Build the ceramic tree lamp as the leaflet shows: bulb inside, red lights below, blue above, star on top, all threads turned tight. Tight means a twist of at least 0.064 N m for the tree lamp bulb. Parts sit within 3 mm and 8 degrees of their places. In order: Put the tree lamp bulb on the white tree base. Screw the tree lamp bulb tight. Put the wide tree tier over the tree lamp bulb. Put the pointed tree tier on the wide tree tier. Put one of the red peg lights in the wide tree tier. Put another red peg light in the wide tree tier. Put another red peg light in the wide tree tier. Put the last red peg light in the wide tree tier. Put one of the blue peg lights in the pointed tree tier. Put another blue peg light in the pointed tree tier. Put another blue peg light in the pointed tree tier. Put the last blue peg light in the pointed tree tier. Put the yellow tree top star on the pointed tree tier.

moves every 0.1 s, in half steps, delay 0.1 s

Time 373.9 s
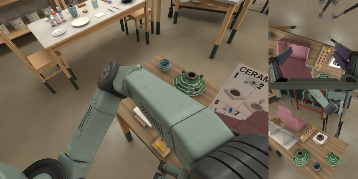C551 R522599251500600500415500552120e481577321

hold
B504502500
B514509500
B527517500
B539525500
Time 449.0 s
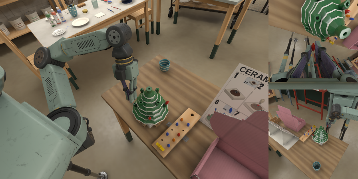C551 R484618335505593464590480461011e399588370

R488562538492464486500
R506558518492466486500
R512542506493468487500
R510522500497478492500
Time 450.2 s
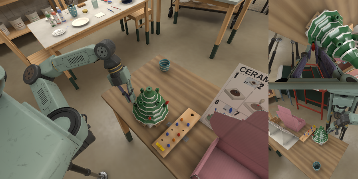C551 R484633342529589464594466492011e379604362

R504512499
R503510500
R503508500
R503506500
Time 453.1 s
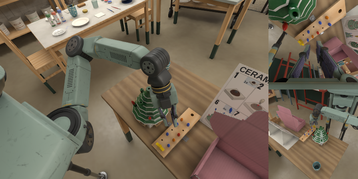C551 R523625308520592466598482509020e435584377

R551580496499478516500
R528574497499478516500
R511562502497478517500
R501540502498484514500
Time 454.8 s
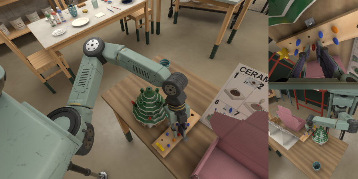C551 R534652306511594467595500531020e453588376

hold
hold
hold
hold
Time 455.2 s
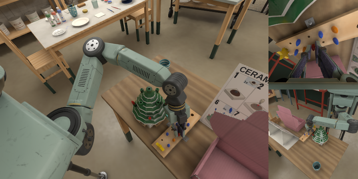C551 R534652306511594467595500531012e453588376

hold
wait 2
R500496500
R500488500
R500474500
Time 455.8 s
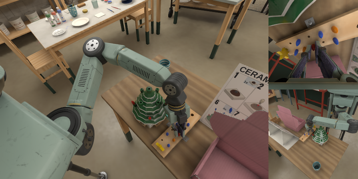C551 R534652306511594467595500531011e453588376

R501462502
R504454512496502501500
R511454526491502501500
R522464555488504501500e491528511
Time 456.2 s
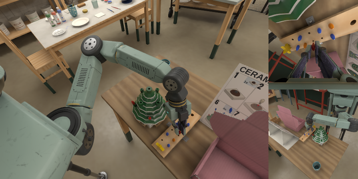C551 R535645307511594467595500530011e451585376

R531476578490504500500e493538515
R527482596490504500500
R514484598490504500500
R496484598490504500500
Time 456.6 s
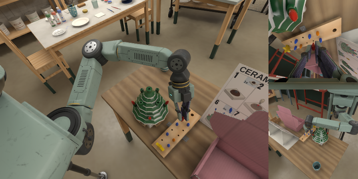C551 R540639322509591459596502528011e449592378

R483482600488504501500
R469480594490504500500
R458480589490504500500
R447480584490504500500
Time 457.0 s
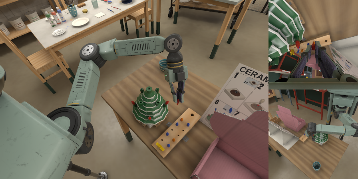C551 R537635342508587452597505524011e443597380

R437482577491504501500
R424482562491504501500e444520503
R414484549488506501500e437522501
R415488536488506501500e437520498
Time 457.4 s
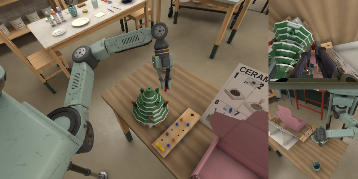C551 R524631358507583445597506522011e432600381

R423496526490504503500
R445506509490504503500
R470516499490504500500
R489516495493504500500
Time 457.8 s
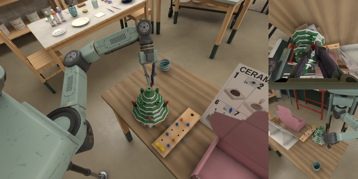C551 R509630364505579439598508518011e420604381

hold
hold
hold
R499506496
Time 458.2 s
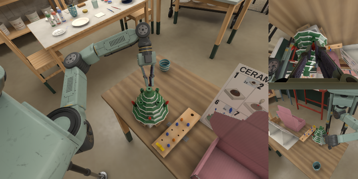C551 R507632363504577436598508516011e419607381

R498512494502500499500
R498516494500498497500
R499514496
R499512496
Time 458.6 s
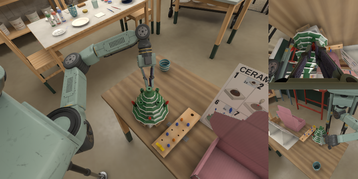C551 R507633362505577437598508516011e418608381

R500510497
R500508497
R500506497
hold
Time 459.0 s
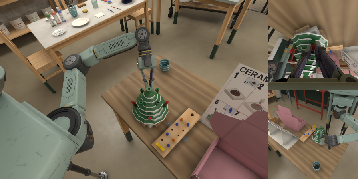C551 R507636361505577436598507517011e418609381

R500502500
hold
hold
R500502500500500500505
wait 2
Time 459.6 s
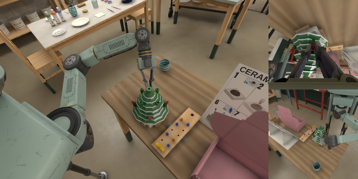C551 R507636361506577436598507517011e418609381

hold
R500496500
R500492503
R500480507
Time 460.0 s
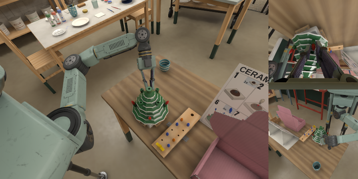C551 R507636361506577436598507517016e418609381

R502464513
R512456513503500500503
R527460507507500500500
R549478492510502500500
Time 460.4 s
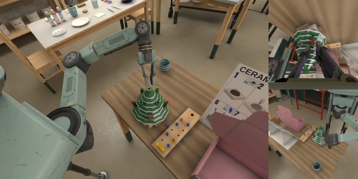C551 R509629364506578437598507517019e420605381

R573502475513500501500
R585520457513500501500
R584528442512500499500
R576528434513500498500
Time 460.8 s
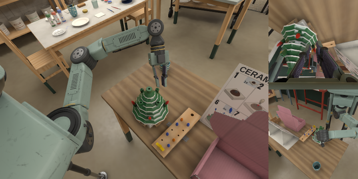C551 R523629357505583444598506517019e431600381

R569528428513500498500
R566528424513498498500e560492494
R561528420512498499500
R554528414512500499500
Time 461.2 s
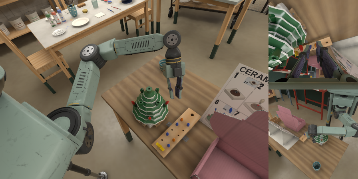C551 R537635343505588452598504518019e444598380

R545526411512500499500
R535526411513500498500
R522524418512498496500
R512526437510498497500
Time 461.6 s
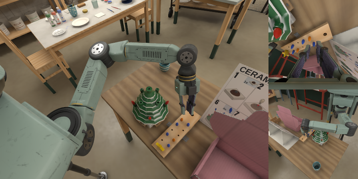C551 R546641325505591460598502518019e456594377

R507530461512500499500
R502524486509500499500
R499514496504500499500
R500502500
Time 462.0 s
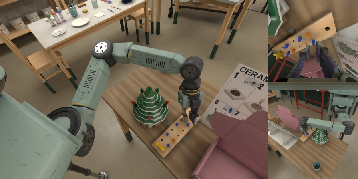C551 R547646317506594467598500518019e461591375

hold
hold
R500510500
R500522500
R500526500
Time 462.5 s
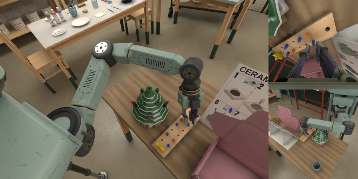C551 R547647317506594467598500518019e461591375

R500524500
R500518500
R500512500
hold
